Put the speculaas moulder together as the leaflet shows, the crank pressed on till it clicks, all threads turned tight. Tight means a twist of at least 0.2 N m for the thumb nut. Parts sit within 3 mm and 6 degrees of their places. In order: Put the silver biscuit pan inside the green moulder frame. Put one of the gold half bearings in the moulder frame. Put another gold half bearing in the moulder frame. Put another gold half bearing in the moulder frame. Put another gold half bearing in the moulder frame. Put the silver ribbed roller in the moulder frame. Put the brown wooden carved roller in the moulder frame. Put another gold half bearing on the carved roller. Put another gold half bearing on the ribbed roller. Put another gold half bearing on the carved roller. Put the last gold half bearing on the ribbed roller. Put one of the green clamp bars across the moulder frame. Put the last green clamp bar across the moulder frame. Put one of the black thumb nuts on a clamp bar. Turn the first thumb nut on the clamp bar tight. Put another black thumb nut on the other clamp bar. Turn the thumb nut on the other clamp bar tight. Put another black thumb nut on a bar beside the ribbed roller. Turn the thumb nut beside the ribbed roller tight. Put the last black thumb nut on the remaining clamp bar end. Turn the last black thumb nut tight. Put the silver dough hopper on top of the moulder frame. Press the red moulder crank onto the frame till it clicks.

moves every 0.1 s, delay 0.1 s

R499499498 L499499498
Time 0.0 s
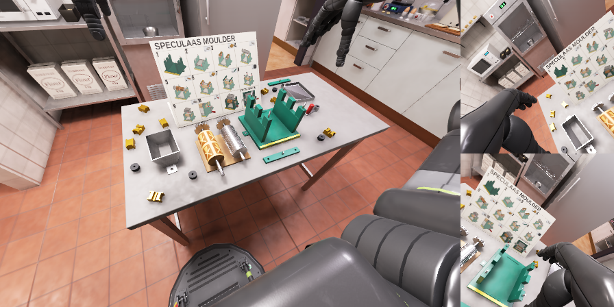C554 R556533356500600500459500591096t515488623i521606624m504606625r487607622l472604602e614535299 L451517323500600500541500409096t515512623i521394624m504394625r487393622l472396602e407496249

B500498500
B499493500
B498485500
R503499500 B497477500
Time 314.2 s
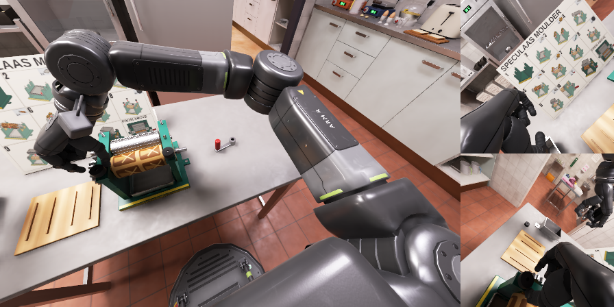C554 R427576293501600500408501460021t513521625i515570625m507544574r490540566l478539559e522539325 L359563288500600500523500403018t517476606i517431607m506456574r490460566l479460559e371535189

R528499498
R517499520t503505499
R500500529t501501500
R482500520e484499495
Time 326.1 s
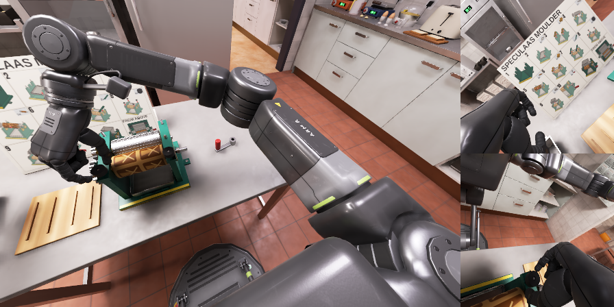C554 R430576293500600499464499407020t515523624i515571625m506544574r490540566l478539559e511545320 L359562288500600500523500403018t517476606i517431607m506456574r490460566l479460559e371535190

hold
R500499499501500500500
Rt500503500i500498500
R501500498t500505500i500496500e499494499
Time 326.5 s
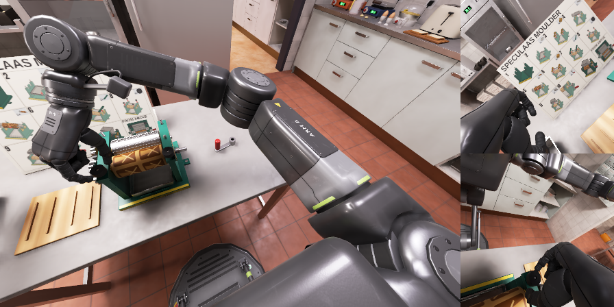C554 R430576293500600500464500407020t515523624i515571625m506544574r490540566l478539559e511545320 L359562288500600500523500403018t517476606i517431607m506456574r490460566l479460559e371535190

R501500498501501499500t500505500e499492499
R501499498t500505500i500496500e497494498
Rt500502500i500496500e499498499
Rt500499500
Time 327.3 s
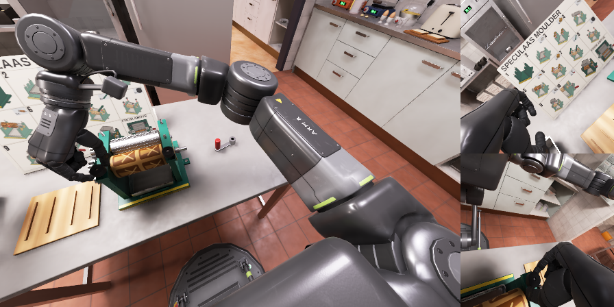C554 R430576292501600501463501407013t515527625i516564625m506544574r490540566l478539559e511542320 L359562288500600500523500403018t517476606i517431607m506456574r490460566l479460559e371535190

Rt506548473i509458474m500500497r500500497l501500497
Rt506548473i509458474m500500497r500500497
Rm500500497r500500497l501500498
Ri509457473m500500497r500500497l500500498
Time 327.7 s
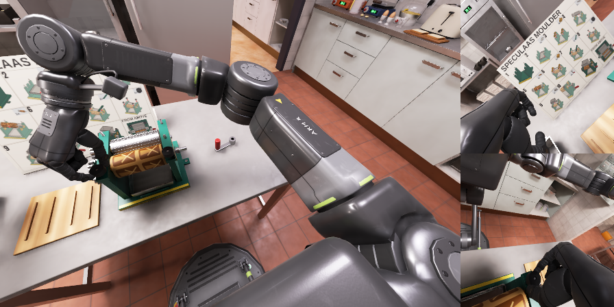C554 R430576292501600501463501407009t516530624i516564625m506544570r490540562l479539556e511543320 L359562288500600500523500403018t517476606i517431607m506456574r490460566l479460559e371535189

Ri509456473m500500497r500500497l500500498
hold
R501498498500508501500m500500497r500501498l500501498
R501498498500520501500
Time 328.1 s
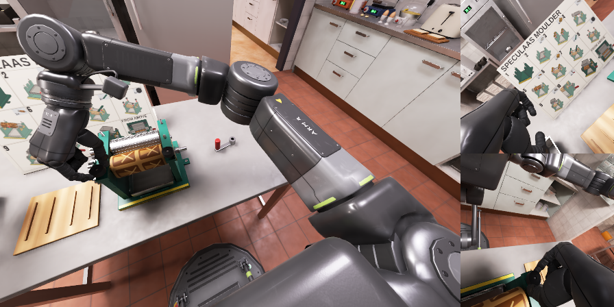C554 R430576292501600501463501407009t515530624i516564625m507544566r490540559l479539554e511543320 L359562288500600500523500403018t517476606i517431607m506456574r490460566l479460559e371535189

R501498498500529500500m500500497r500501498l500501498
R500498498500533500500e523488509
R500498499500534501500
R499498499500534501500t514546474m500501500r500502499l500501499
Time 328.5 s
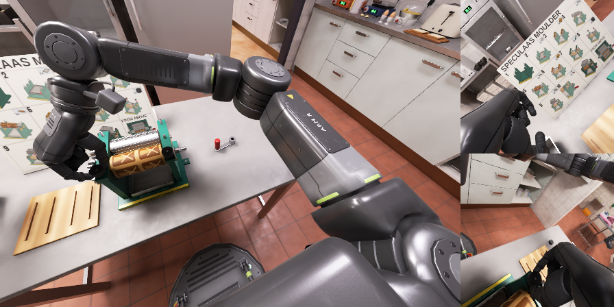C554 R430576292502600501434501425008t509531623i517564625m507544563r490541557l478541552e518541324 L359562288500600500523500403018t517476606i517431607m506456574r490460566l479460559e371535189

R499498500500535501500e517475502
R499498500500534501500t518546474
R499498500500529501500
R499498500500520501500
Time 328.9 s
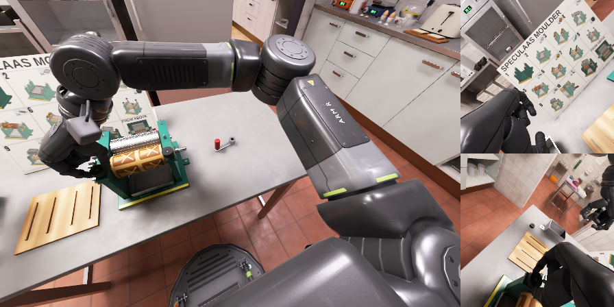C554 R430577292501600500407501463008t506531623i517563624m507545563r490542556l478542551e526532325 L358562288500600500523500403018t517476606i517431607m506456574r490460566l479460559e371535190

R500498500501514500500t520547473i508458474r499501500
R500498500501512500500
R500498500500512500500
R500498500500512501500e499486495
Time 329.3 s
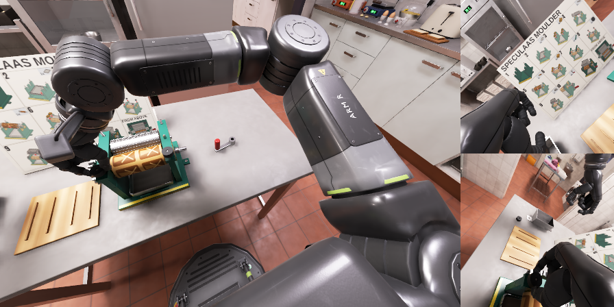C554 R430576292501600500401501484009t508530623i517563624m507545563r490543556l478542551e527526324 L358562288500600500523500403018t517476606i517431607m506456574r490460566l479460559e371535190

R500498500500512501500t520547472i509458475
R500498500501512500500
R500498500500512500500
R501499499500496500500
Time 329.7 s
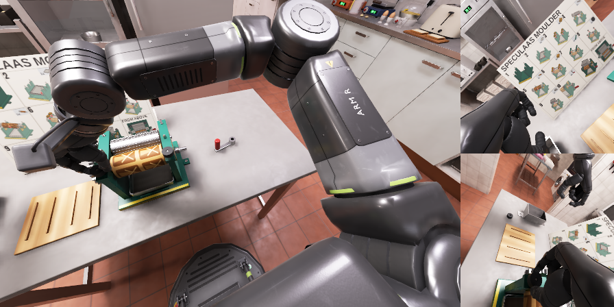C554 R430576292501600500400501499009t509530623i516563624m507545563r490543556l478542551e527522322 L358562288500600500523500403018t517476606i517431607m506456574r490460566l479460559e371535190

Rt520548471i509459476
hold
hold
hold
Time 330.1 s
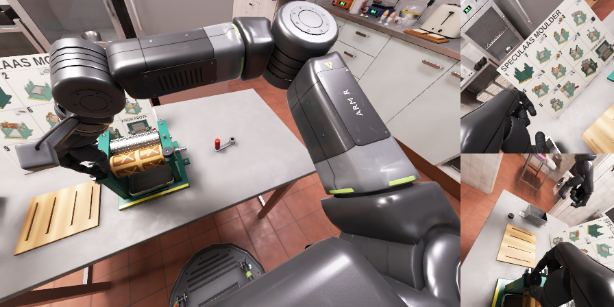C554 R430576292501600500400501495010t512530624i516564624m507545563r490543556l478542551e527523323 L358562288500600500523500403018t517476606i517431607m506456574r490460566l479460559e371535189

R501499498500504501500
R501499498500510501500
R500499498500515500500
R500499498500517500500
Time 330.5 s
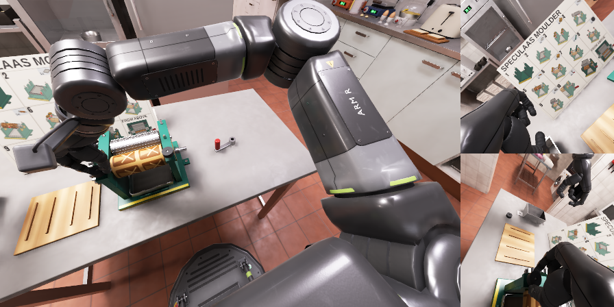C554 R430576292500600500400500501010t513530624i516564624m507545563r490543556l478542551e528522322 L358562288500600500523500403018t517476606i517431607m506456574r490460566l479460559e371535189

R500499498500517500500
R500499498500517500500e494485491
R500499498500516500500
R500499498500517500500
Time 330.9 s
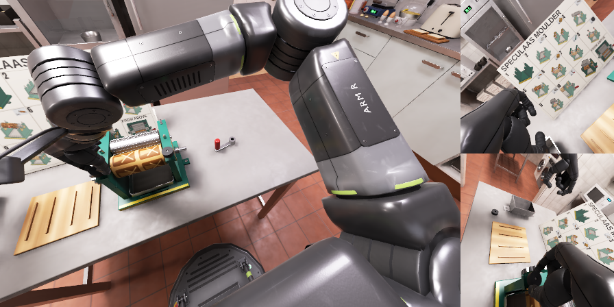C554 R430576292501600499403501522010t512530624i516564624m507545563r490543556l478542551e526516320 L358562288500600500523500403018t517476606i517431607m506456574r490460566l479460559e371535189

R501499500500499500500t519547471i510458476 L501499500
hold
R501499500
L502498499
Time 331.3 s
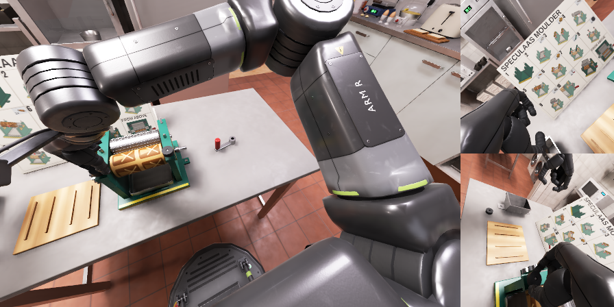C554 R431576292501600500403501526010t514530624i515564624m507545563r490543556l478542551e526515319 L358562288500600500523500403018t517476606i517431607m506456574r490460566l479460559e371535190

Rt512546472
R500499498500500500500t510545473
hold
hold
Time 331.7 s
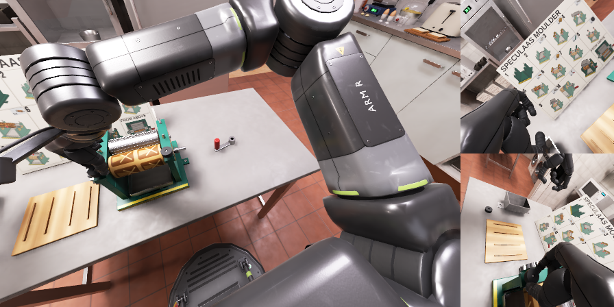C554 R431576293501600500403501526008t519532623i515564624m507545563r490543556l478542551e526515319 L358562287500600500523500403018t517476606i517431607m506456574r490460566l479460559e371535189

L501499500
Rt509543475i509460477
Rt505522491i504479492
Rt500499500i500500501
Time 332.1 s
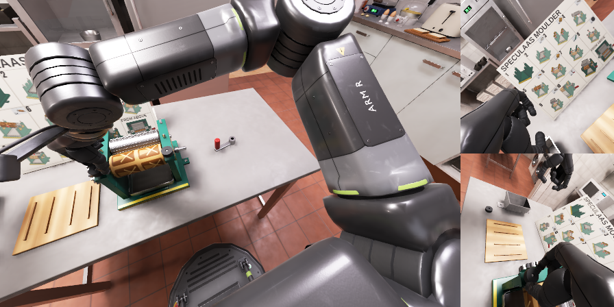C554 R431576294501600500403501526008t519532623i515564624m507545563r490543556l478542551e526516319 L358562288500600500523500403018t517476606i517431607m506456574r490460566l479460559e371535189

Ri500501500
Rt501500500i500502500
R501499498t502500499i500502499
Rt502499499i500503500
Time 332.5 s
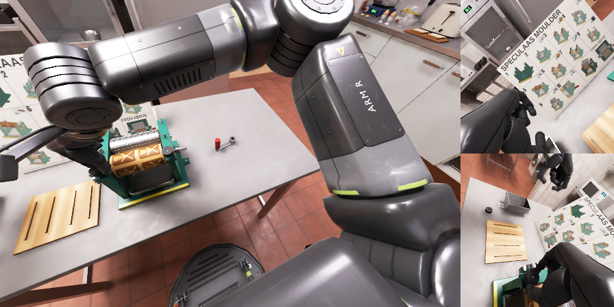C554 R431576294501600500403501526012t518528624i515566625m507545563r490543556l478542551e526516319 L359562288500600500523500403018t517476606i517431607m506456574r490460566l479460559e371535189

Rt500492500i500508501m500499504r500500503l500499501
Rt498492501m500498507r500498506l501498505
Rt497494501i500504501m500498508r501496505l500499504
Rt497499500i500499500m500500506r500498505l500499503
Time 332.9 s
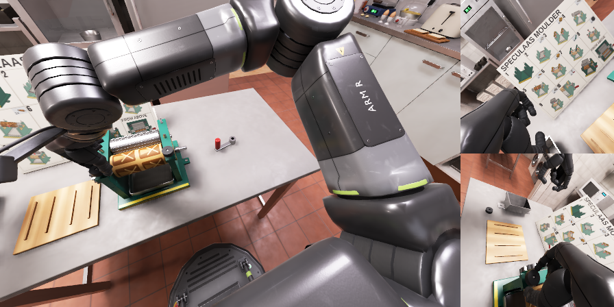C554 R431576293501600500403501526022t518522624i515573625m507544567r490542559l478540553e526516319 L359562288500600500523500403018t517476606i517431607m506456574r490460566l479460559e371535189

Rt498501500m500500504r500499504l501498503
Rr500501503l501499503
Rr500500502
Rl500500501
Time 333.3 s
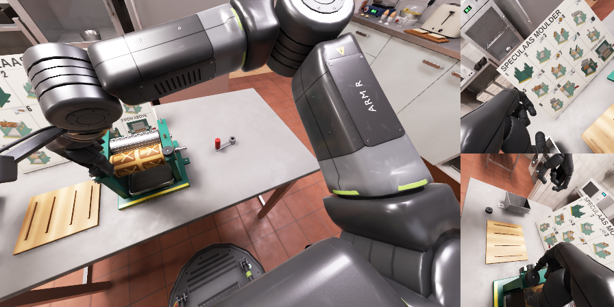C554 R431576293501600500403501526022t515521624i515572625m507543574r490540565l479539558e526516319 L359562288500600500523500403018t517476606i517431607m506456574r490460566l479460559e371535190

Rl500500501
R502499500l500500501
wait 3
R498498493500500501500t500503500i500497500
R496497488500500502500t500505500i500495500
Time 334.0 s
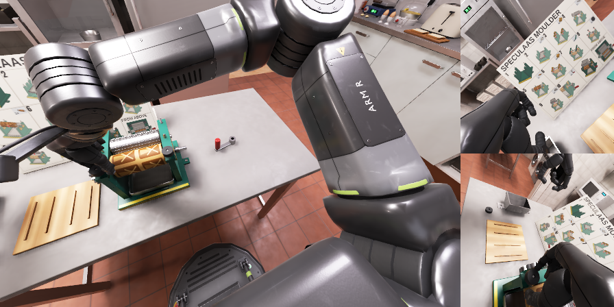C554 R431576293501600500403501526022t515521624i515572625m507543574r490540566l478539559e527516319 L359562288500600500523500403018t517476606i517431607m506456574r490460566l479460559e371535190

R497497490
R499498496t500504500i500495500
Rt500504500i500495500
Rt500504500i500495500
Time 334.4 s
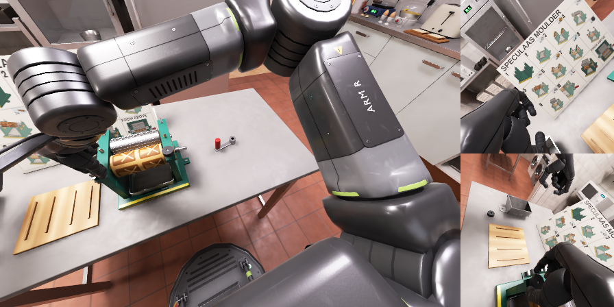C554 R430575290500600500403500526013t515526624i515566625m507543574r490540566l478539559e525515319 L359562288500600500523500403018t517476606i517431607m506456574r490460566l479460559e371535190

Rt500499500i500495500
Ri500495500
Rt500508498i501493498
Rt501522494i503481493m500500498r500501498l501501498
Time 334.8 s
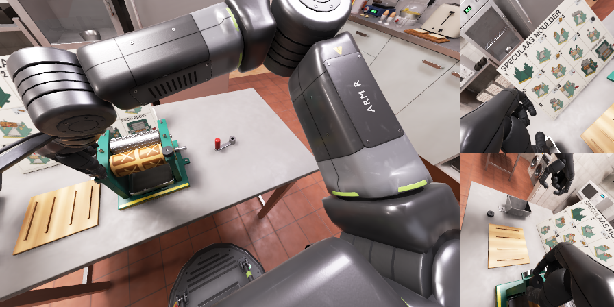C554 R429575290500600500403500526012t516526625i515562626m507543574r490540566l478539559e525515319 L359562288500600500523500403018t517476606i517431607m506456574r490460566l479460559e371535190

Rt502526492i504478491m500500497r500500497
R502499500m500500497r500500497l501501497
Rt502528489i504475488m500500497r500500497
Rt499526488i504474486m500500497r500500497l500500498
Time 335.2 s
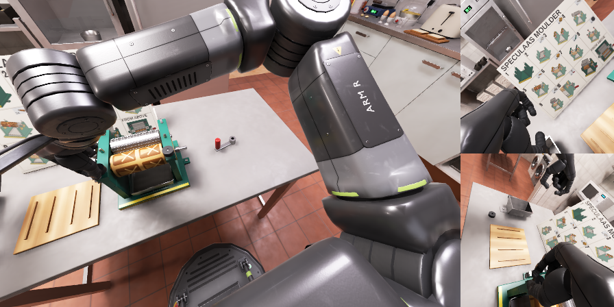C554 R430576290500600499403500526000t519536623i518555624m507543571r490540563l479540556e525515319 L359562288500600500523500403018t517476606i517431607m506456574r490460566l479460559e371535190

Rt500527486i504475485m500500497r500500497l500500498
R502499500500500500500t501525486i505474483m500500497r500500497l500500498
Rt500525486i505473483m500500497l500501498
Rt500525486i506471482m500500497r500501497l500501498
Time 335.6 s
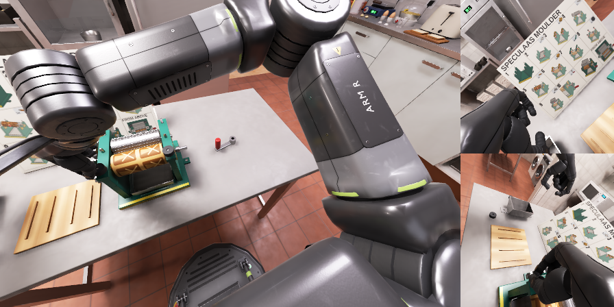C554 R429576289500600499403500525000t521546620i517551622m507543567r490540559l479540554e524515319 L359562288500600500523500403018t517476606i517431607m506456574r490460566l479460559e371535190

Rt499525486l500501498
R501499499500500500500i507469481m500501498
Rt498525486i507468480r500501499l500501499
hold
Rt498525485m500501499r499501499
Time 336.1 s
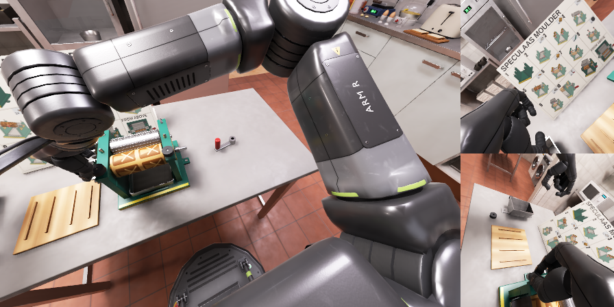C554 R429576288500600499403500525000t523547620i517552624m507544564r490541557l478541551e524515319 L359562288500600500523500403018t517476606i517431607m506456574r490460566l479460559e371535190

Rt499524484i507469480r499501499
hold
Rt498523483i506470480
Rt498522484i506471481r500501500
Rt499521484i506472481
Rt500519486i505475483
Rt497504495i501491495m500500502r500498502l500499501
Rt494482502i497515504m499499507r500499505l501498505
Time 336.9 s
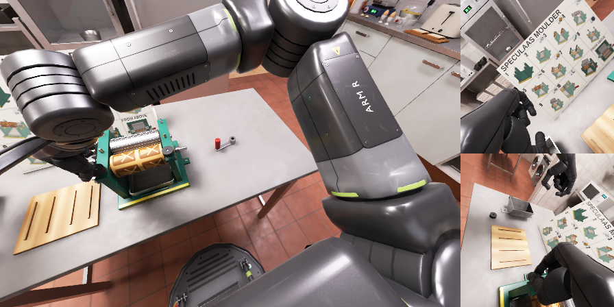C554 R429576288500600499403500525000t524546618i517550623m507545563r490543556l478542551e524515318 L359562288500600500523500403018t517476606i517431607m506456574r490460566l479460559e371535190

Rt494473504i496527506r500498509
Ri496525505
Rt498486503i498514502m500500502l500500502
Rt498496501m500500502r500500502l500500502
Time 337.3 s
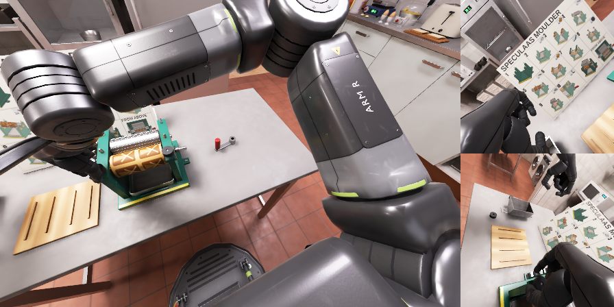C554 R429576288500600499403500525021t518523621i514573628m506544569r490541564l479540556e524515318 L359562288500600500523500403018t517476606i517431607m506456574r490460566l479460559e371535190

Rt498500501m500500502
Rt499502501m500500502l500500502
Rm500500502
Rt499502501m500500502
Rm500500502l501499501
hold
Rt500501501
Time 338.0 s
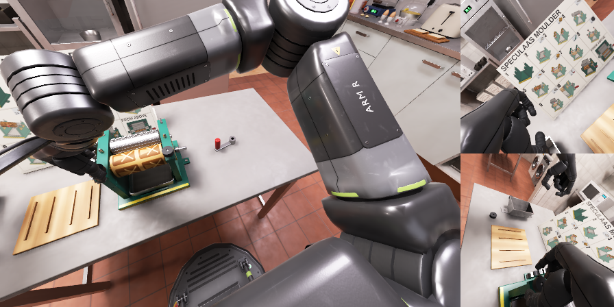C554 R429576288500600499403500525025t516521624i513577629m506544574r490540566l479539560e524515318 L359562288500600500523500403018t517476606i517431607m506456574r490460566l479460559e371535190

hold
hold
hold
Rt499501500
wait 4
R502499501501495500500
R503499504501480500500
R504499508500466500500
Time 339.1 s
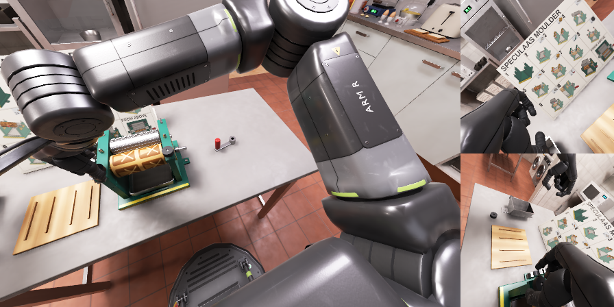C554 R429576289500600499403500523023t515523624i513577629m506544574r490540566l479539560e524516319 L359562288500600500523500403018t517476606i517431607m506456574r490460566l479460559e371535190

R503499508500459500500
R502499504500456501500
R501499500500453501500
R501499499500450500500
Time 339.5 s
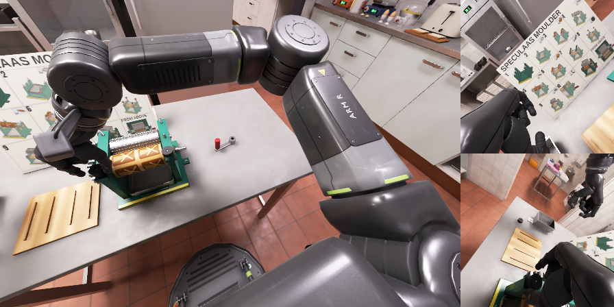C554 R430576291500600500404500472023t515523624i513577629m506544574r490540566l479539560e527529324 L359562288500600500523500403018t517476606i517431607m506456574r490460566l479460559e371535189

R501499499500448500500
R501499499500447500500
R501499499500458501500e466506484
R502499499500477501500
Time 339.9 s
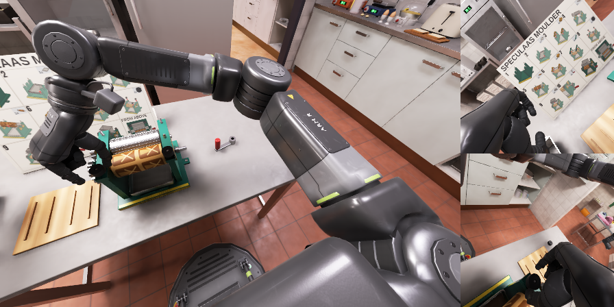C554 R430576291501600499445500416024t515522624i513577629m506544574r490540566l479539560e515543322 L359562288500600500523500403018t517476606i517431607m506456574r490460566l479460559e371535189

hold
R502499499501499500500t500502500
hold
hold
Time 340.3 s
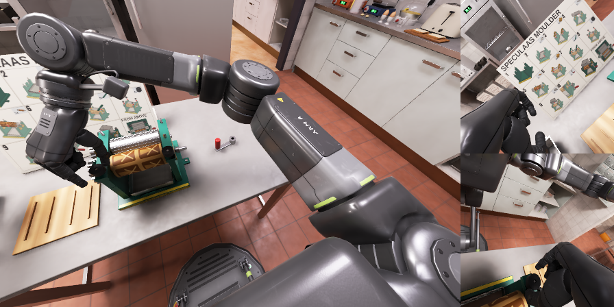C554 R430575291500600499463499407024t515522624i513577629m506544574r490540566l479539560e511542320 L359562288500600500523500403018t517476606i517431607m506456574r490460566l479460559e371535189

hold
hold
Rt500502500
R501499500t500501500i501487500
R502498503t500503499i501480498e499495499
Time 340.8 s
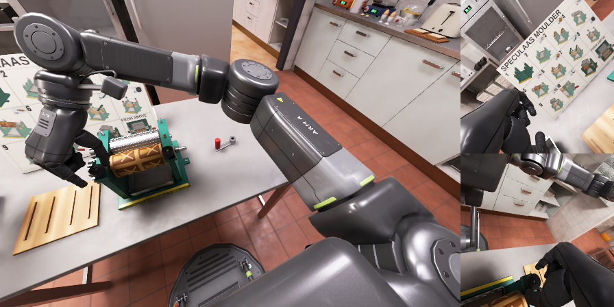C554 R430575291500600500463500407024t515522625i513577629m506544574r490540566l479539560e511542320 L359562288500600500523500403018t517476606i517431607m506456574r490460566l479460559e371535189

R503498504501500500500t501517496i504469493m500500498r500500498l500500499e499493499
Rt503534488i507460481m500500497r500500497l500500497e501494500
Rt506546477i512450465m500500497l501500497
R503499503t506547475i512450463m500500497r500500497
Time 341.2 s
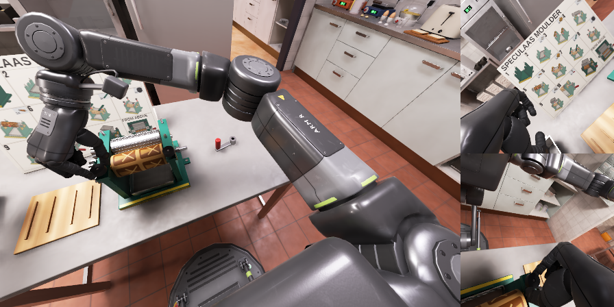C554 R430575292500600500463500407012t515526624i516560628m506544572r490540564l479539558e512540320 L359562288500600500523500403018t517476606i517431607m506456574r490460566l479460559e371535190

Rt507546476i512449463m500500497r500500497l501501497
Rt507543478i513446463m500500497
Rt507539480i513443462m500500497r500500497l500500498
R502498498i514442461m500500497l500500498
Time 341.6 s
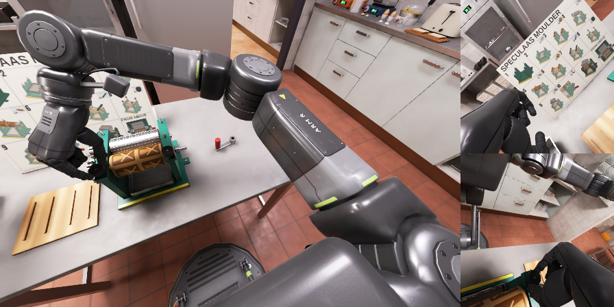C554 R430575292500600500463500407009t514531623i515565627m506544568r490540561l479540554e512540320 L359561288500600500523500403018t517476606i517431607m506456574r490460566l479460559e371535189

Rm500500497r500501497l500500498
Rm500500497l500501498
Rm500500497r500501498
Ri514441461m500501498r500501498l500501499
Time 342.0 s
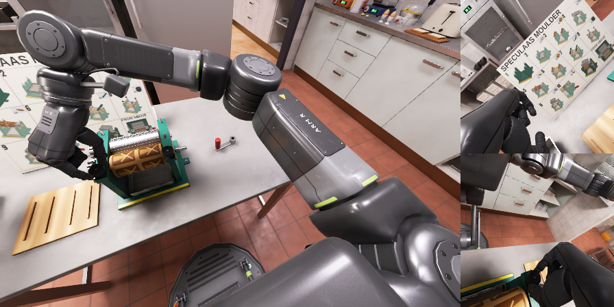C554 R431575292500600500463500407009t514531623i515565627m506544565r490541558l479540552e512540320 L359561288500600500523500403018t517476606i517431607m506456574r490460566l479460559e371535189

hold
hold
R502498498500505500500i514440460r499501499l500501500
R502498498500511500500
R502498498500515500500
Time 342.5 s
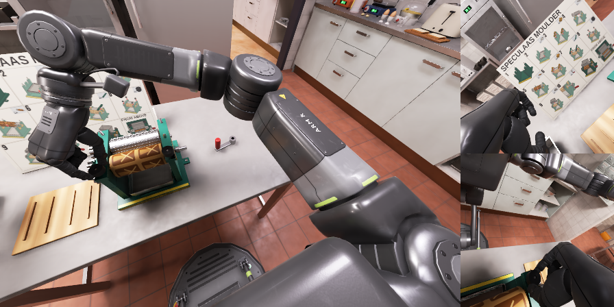C554 R431575292500600500461500408009t514531623i515565627m506545563r490542556l478541551e513540320 L359562288500600500523500403018t517476606i517431607m506456574r490460566l479460559e371535189

R502498498500516500500
R501498498500516500500
R501498498500516500500
R500498499501513500500t512539480r500501500
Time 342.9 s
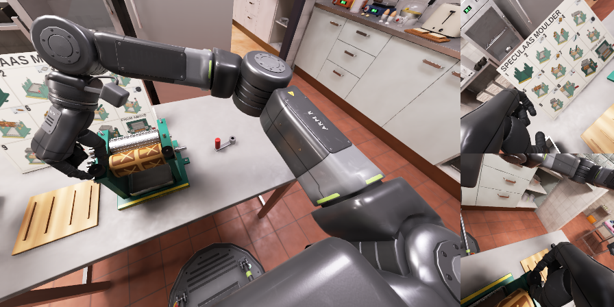C554 R431575292501600500443500418009t510531622i515565627m506545563r489542556l478542551e517539323 L359561288500600500523500403018t517476606i517431607m506456574r490460566l479460559e371535189

R500498499501510500500e506492501
R500498499500507500500
R500498500500506500500t514539479i513441460
R500498500501506501500
